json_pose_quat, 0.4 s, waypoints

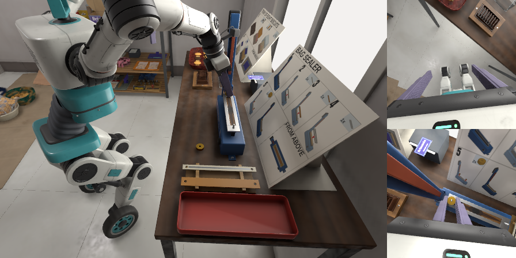R 444 -454 100, 34 -19 -92, -49 -87 0, 24. L 373 6 210, 0 0 -100, 0 -100 0, 128. Base. Camera -115 -870 504, 51 55 -66, 74 -67 1
{"right": {"position": [0.444, -0.454, 0.100], "rotation": [0.051, 0.948, -0.247, 0.191], "gripper": 0.024}, "left": {"position": [0.373, 0.006, 0.210], "rotation": [0.000, 1.000, 0.000, 0.000], "gripper": 0.128}, "base": [0.000, 0.000, 0.000]}

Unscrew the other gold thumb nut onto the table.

{"right": {"position": [0.445, -0.455, 0.100], "rotation": [-0.009, 0.979, 0.040, 0.199], "gripper": 0.014}}
